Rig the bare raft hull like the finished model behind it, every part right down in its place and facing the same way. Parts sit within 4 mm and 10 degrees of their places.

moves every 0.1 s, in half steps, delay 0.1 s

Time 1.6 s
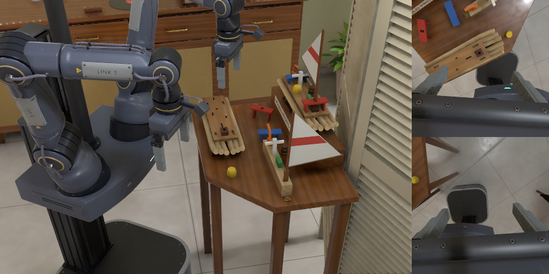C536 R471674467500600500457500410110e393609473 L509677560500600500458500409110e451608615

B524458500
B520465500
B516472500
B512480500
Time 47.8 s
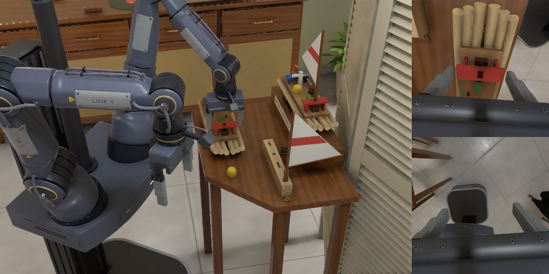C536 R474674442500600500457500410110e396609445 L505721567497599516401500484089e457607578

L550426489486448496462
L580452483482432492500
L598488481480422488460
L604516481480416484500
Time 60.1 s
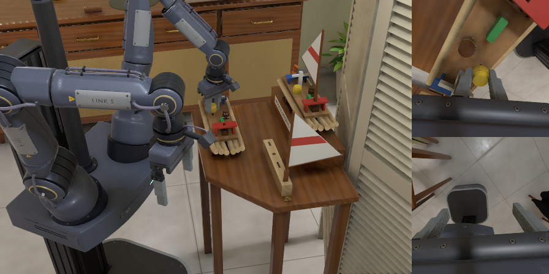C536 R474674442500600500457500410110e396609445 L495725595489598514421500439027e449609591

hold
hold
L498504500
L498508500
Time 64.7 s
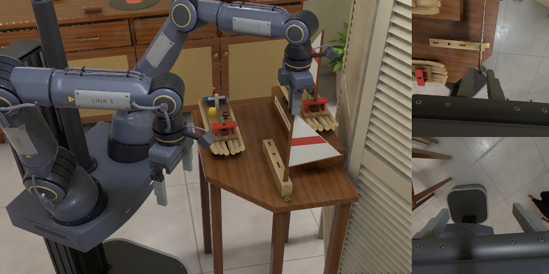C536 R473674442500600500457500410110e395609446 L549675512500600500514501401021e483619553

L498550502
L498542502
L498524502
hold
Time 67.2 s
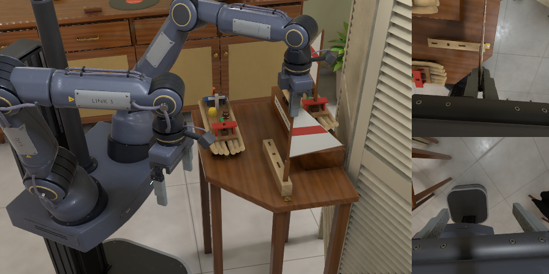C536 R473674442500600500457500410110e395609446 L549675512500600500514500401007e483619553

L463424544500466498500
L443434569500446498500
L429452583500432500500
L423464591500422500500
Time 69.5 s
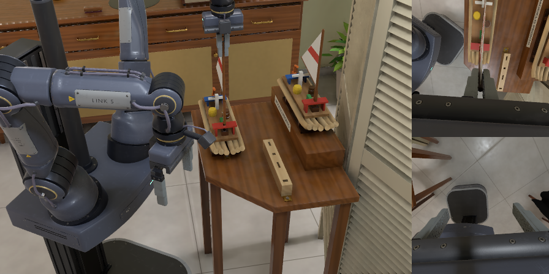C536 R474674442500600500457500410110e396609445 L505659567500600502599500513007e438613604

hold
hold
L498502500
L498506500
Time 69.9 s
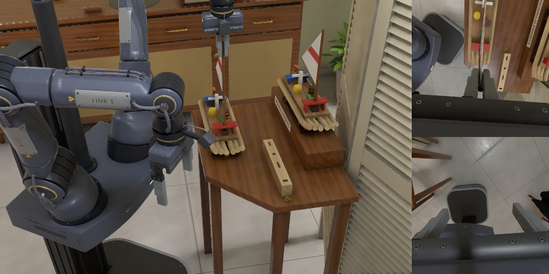C536 R473674442500600500457500410110e396609445 L505659567500600502599500513007e438613605

hold
hold
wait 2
L498500502
L498502502
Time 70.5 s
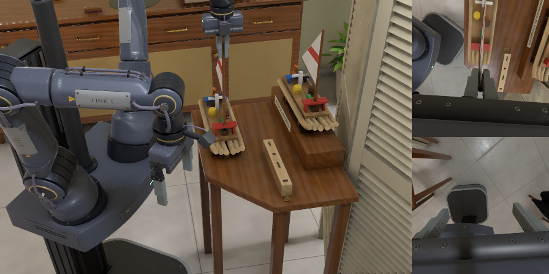C536 R474674442500600500457500410110e396609445 L505660567500600502599500513007e438613605

L498506500
L498510500
L498512500
L496510500
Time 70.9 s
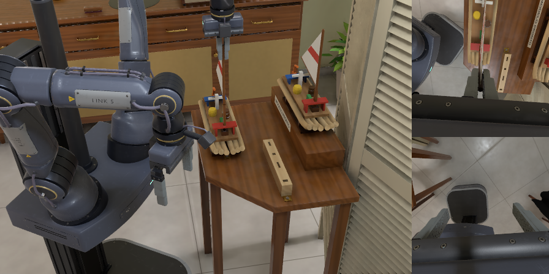C536 R474674442500600500457500410110e396609445 L505662567500600502599500513007e438613605

L496510500
L498510500
L498510500
L498510500
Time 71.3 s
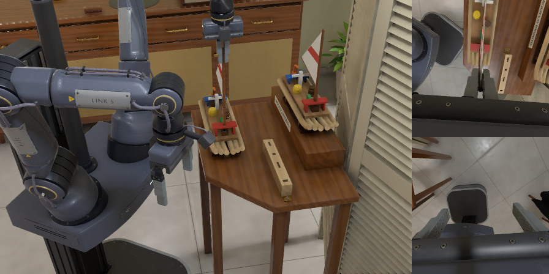C536 R473674442500600500457500410110e396609445 L505664567500600502599500513007e438613605

L498510500
L496510500
L496510500
L498510502
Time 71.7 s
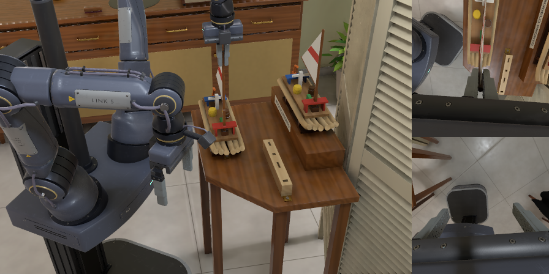C536 R474674442500600500457500410110e396609445 L505667567500600502599500513007e438613605

L498510502
L498510500
L498510500
L498510500
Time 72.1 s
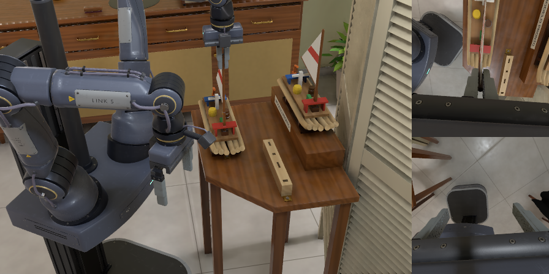C536 R474674442500600500457500410110e396609445 L505669567500600502599500513007e437613605

L498510500
L498510500
hold
L498502500500500500510
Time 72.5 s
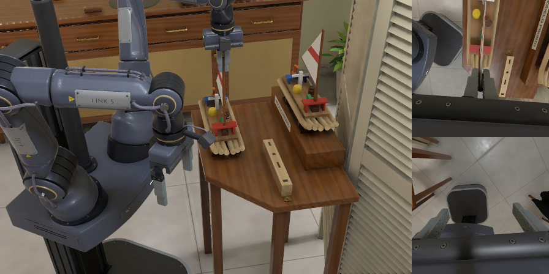C536 R473674442500600500457500410110e396609445 L505672567500600502599500513007e437613605

hold
hold
hold
hold
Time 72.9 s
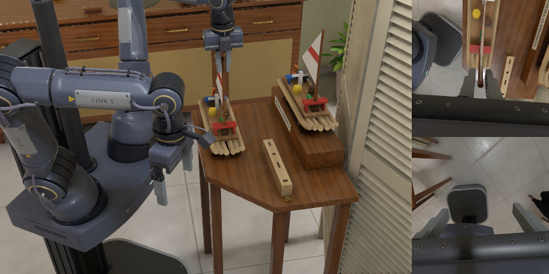C536 R473674442500600500457500410110e396609445 L505672567500600503599500513017e437613605

hold
L496472502
L496444502e506504506
L492418500
L482408500500500500526
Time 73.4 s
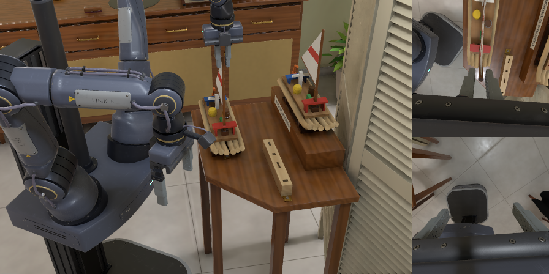C536 R473674442500600500457500410110e396609445 L505666567500600502599500513017e438613605

L448422497
L420448497500500500538
L420470499
L438484501
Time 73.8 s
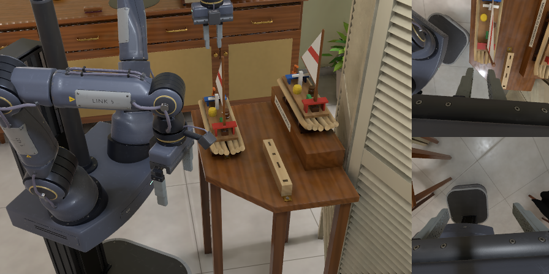C536 R474674442500600500457500410110e396609445 L495650567500600502599500513031e436616610

L466494500
hold
hold
L498500500
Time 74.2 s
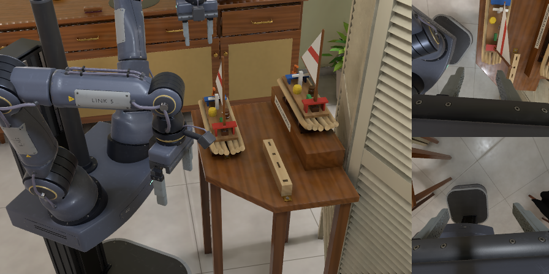C536 R473674442500600500457500410110e396609445 L487648567500600502599500513055e433618614

hold
hold
hold
hold
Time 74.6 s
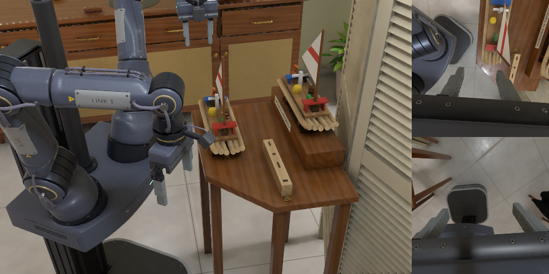C536 R473674442500600500457500410110e396609445 L487648567500600502599500513055e433618613

hold
hold
hold
hold
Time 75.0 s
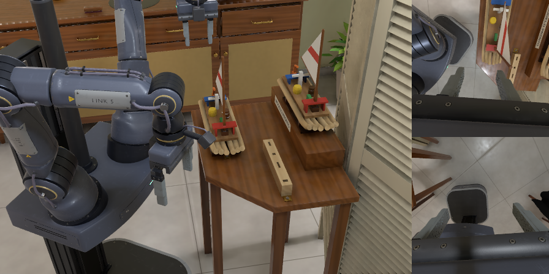C536 R473674442500600500457500410110e396609445 L487648567500600502599500513055e433618613

done
